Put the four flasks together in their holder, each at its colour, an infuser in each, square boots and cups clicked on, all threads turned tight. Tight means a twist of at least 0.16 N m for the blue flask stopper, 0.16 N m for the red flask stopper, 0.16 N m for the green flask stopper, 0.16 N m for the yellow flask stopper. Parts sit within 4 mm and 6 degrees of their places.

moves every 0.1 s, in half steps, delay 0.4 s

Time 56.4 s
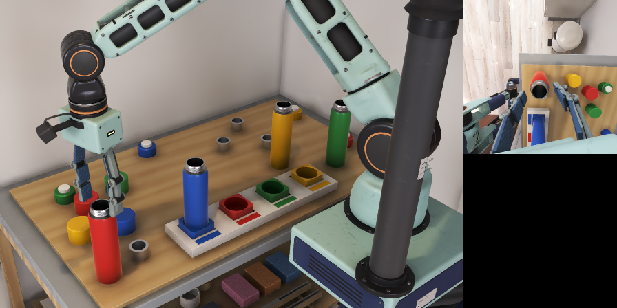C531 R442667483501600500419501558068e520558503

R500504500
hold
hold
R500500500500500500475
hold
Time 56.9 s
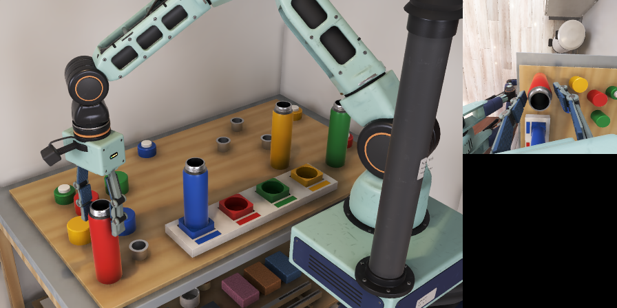C531 R442677483500600499418501557068e516562504

hold
hold
hold
hold
R500496500
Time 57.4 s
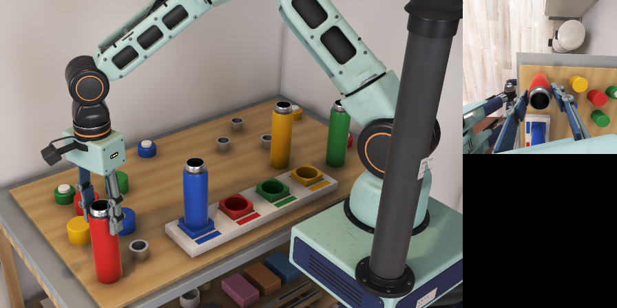C531 R443677483500600499418501557050e516562504

R500474500500500500490
R501448505
R511430525500502500500
R524424549500504500500
R541436576499504502500
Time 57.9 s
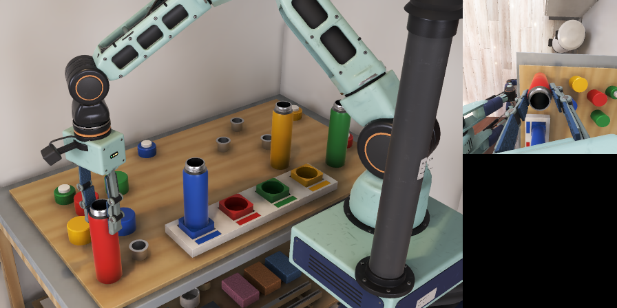C531 R443676483500600499418501557050e516562504

R552454596499504502500
R560472610497504501500
R561484609498504499500e561484530
R565492609500506500500
R569498607500506500500
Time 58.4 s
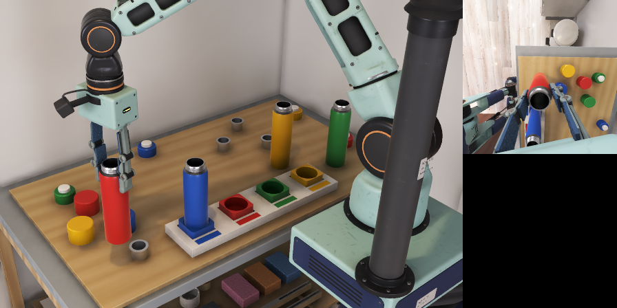C531 R449659496499600499419500559050e528554505

R576504599497506501500
R582508589497506501500
R600514567500506500500
R615516538500504500500
R620518507500504500500
